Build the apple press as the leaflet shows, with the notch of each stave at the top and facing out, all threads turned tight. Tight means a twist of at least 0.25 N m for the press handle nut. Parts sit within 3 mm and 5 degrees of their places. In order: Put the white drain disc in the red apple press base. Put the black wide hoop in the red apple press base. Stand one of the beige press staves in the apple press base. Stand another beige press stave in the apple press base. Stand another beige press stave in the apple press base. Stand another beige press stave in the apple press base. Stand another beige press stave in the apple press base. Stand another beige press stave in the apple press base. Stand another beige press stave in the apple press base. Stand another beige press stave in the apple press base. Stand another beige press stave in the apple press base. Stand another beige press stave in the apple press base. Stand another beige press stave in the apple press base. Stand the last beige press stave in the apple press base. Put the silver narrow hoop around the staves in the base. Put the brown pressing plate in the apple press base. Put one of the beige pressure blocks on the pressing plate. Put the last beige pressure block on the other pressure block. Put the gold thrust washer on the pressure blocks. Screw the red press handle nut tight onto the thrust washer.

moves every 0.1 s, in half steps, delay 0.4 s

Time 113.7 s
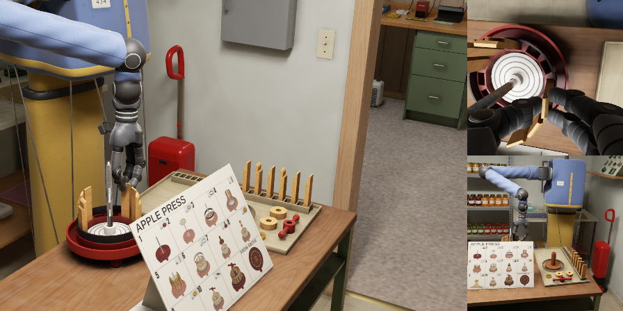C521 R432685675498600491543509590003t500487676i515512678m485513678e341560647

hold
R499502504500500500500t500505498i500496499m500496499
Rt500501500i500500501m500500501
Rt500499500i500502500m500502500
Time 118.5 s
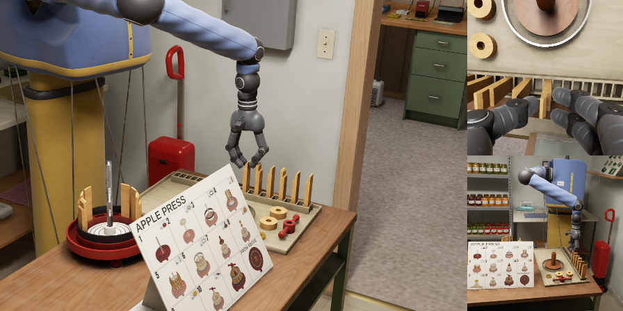C521 R517694747505600498409505541015t500481676i515518678m485518678e441560683

R499496502t500503500i500496500m500496500
Rt500504500i500495500m500495500
Ri500495500m500495500
Rt500504500i500495500m500495500
Rt500504500i500495500m500495500
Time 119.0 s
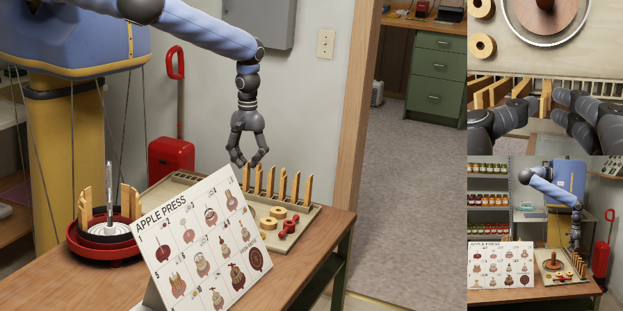C521 R517694747505600498409505542015t500481676i515518678m485518678e442560683

Rt500499500i500499500m500499500
Rt500504498i500497498m500497498
Rt500509496i500494497m500494497
Rt500512495i500492496m500492496
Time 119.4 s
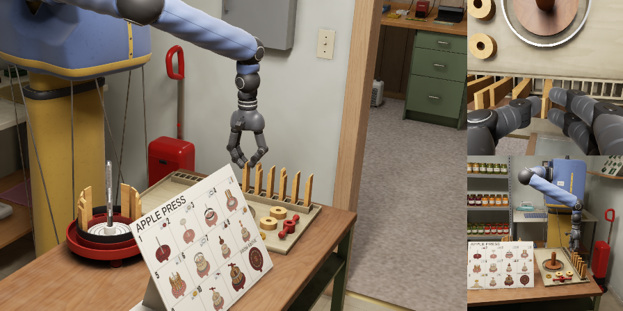C521 R517694747505600498409505542006t500485676i515513678m485513678e442560683

hold
R499492504i500492497m500492497
R499466504
R497436501e491456495
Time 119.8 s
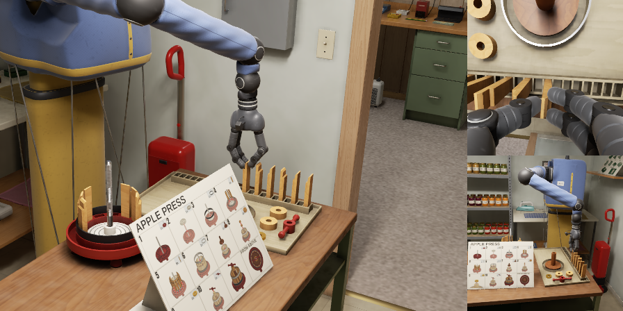C521 R517694747505600498409505542004t500485676i515512678m485512678e442560683

R479422495500506500500
R453426490500512500500
R418450481503518499500
R393472472504524499500
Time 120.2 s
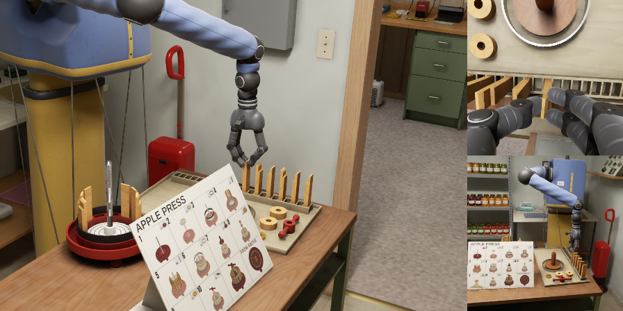C521 R517691747505600498409505542003t500486676i515512678m485512678e441559683

R378490467506528500500e397500429
R377490469506528500500
R377490469504528499500
R379490470504530499500
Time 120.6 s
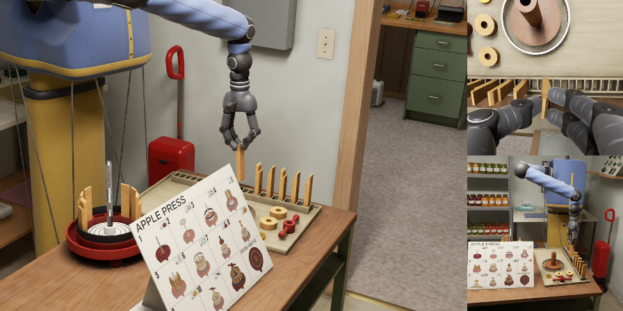C521 R508677744506600498413506548003t500486676i515512678m485512678e432549676

R379490465504532499500e375506445
R381488460504532499500e367502451
R386488451504534499500e352504452
R390488444505534497500e342508462
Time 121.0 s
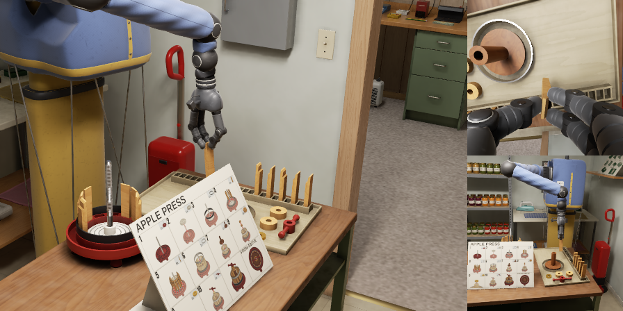C521 R486675738507600501422505563003t500486676i515512678m485512678e410549663

R398488434505532497500e331506468
R404490428505530497500e327510480
R415488421503530499500e329512489
R421488414503530499500e331516500
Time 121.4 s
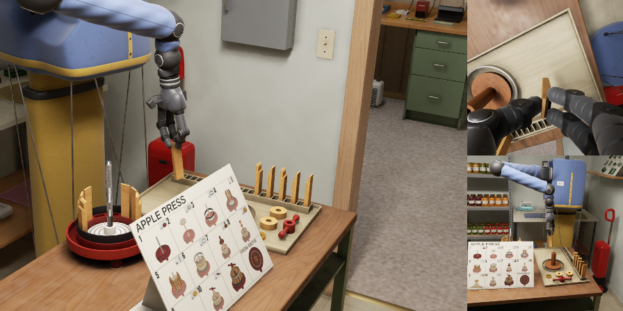C521 R458673728510600502442504581003t500486676i515512678m485512678e383550652

R428488408501528496500e332514511
R433488399501528496500e339512520
R439490393501528496500e356514527
R446488391501526496500
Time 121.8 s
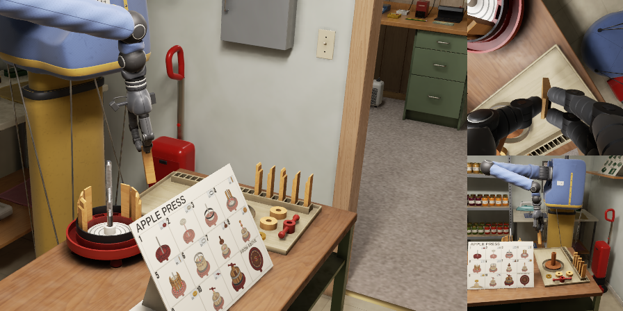C521 R438671713513599503462502592003t500486676i515512678m485512678e348551647

R457502409501522498500
R470520433498516499500
R485520463498510499500
hold
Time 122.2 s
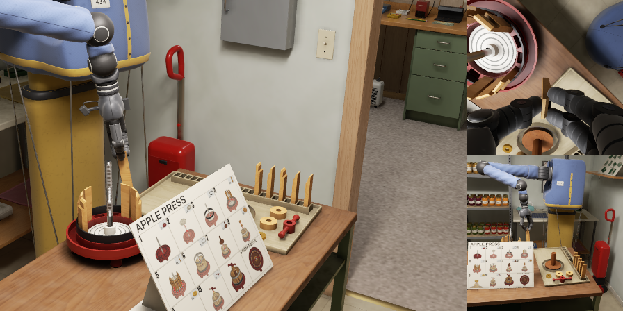C521 R424669692516599502481501598003t500486676i515512678m485512678e315554651

hold
hold
hold
hold
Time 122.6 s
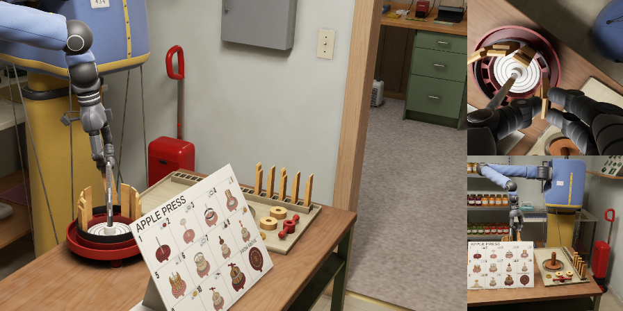C521 R417672676518598501493500600003t500486676i515512678m485512678e301557655

hold
R501498503
hold
hold
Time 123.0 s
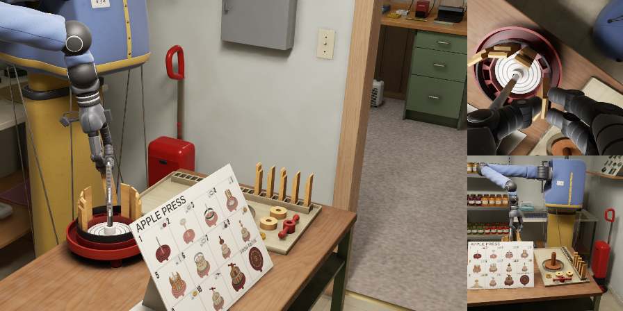C521 R417672676518598500494501600003t500486676i515512678m485512678e301557655

R501496504
hold
R499502504500498500500
R496514505501494498500
R496524505501492496500
R496526505499494497500
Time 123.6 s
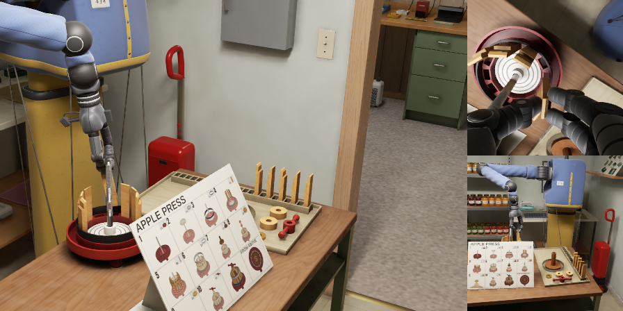C521 R417672676518598500494501600003t500486676i515512678m485512678e301557655

R498518506
R501506504
R501500504
hold
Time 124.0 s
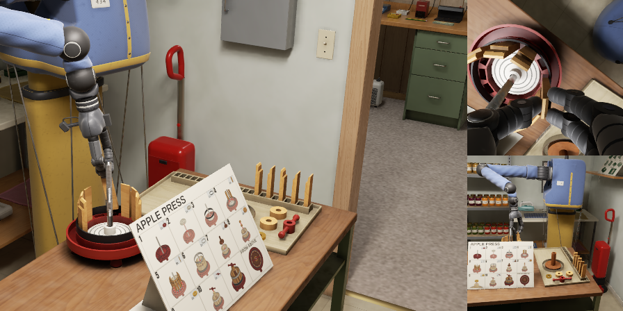C521 R417675676519598502490500600003t500486676i515512678m485512678e300559655

hold
R501502503503500499500
R501508503
R497506503
R495502503
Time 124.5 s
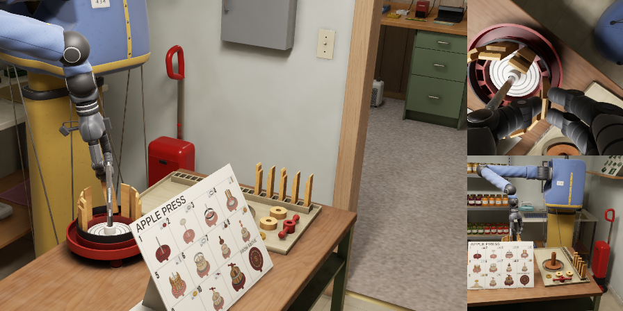C521 R417678677519598501489501599003t500486676i515512678m485512678e300560655

R501498503500500506500
R511498504498500512500
R522498503496500518500i500491496e584476476
R525500502496500520500e592480476
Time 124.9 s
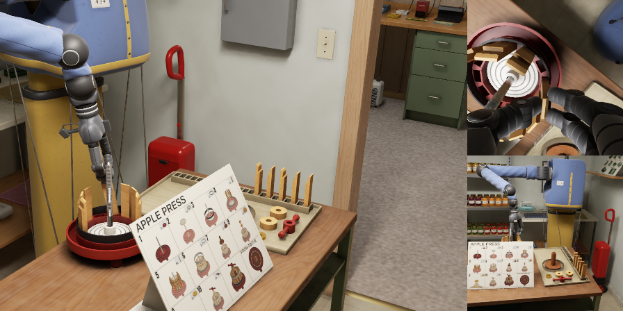C521 R417680677520598502489500599003t500487676i515512678m485512678e300561655

R518500504496500513500e562486485
R505498504e518500496
hold
hold
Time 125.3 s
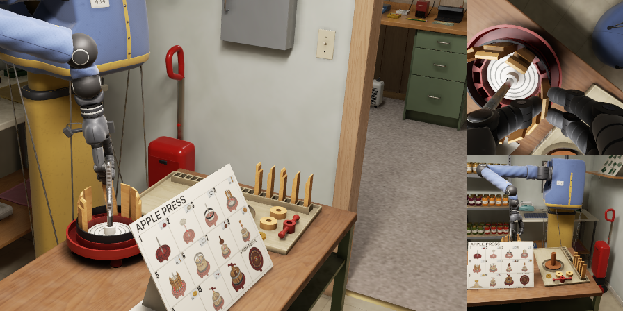C521 R418680677513599501489500599003t500487676i515512678m485512678e309558652

R508504503496500505500
R516514503492500510500
R515518505490500509500
R507516504490502505500
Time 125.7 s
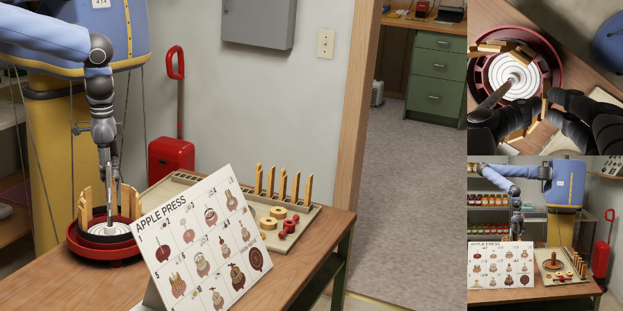C521 R420681677507600500489501599003t500486676i515512678m485512678e317557650

R498512506
R496508505496500499500
hold
hold
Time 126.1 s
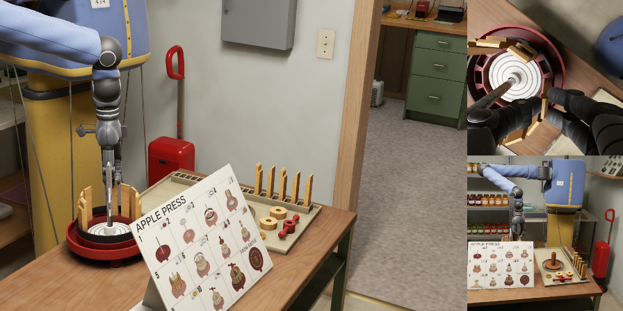C521 R422683677502600496489505599003t500486676i515512677m485512678e326556648

hold
Rt500507497i500494498m500494498
Rt500503499i500498499m500498499
Rt500499500i500501500m500501500
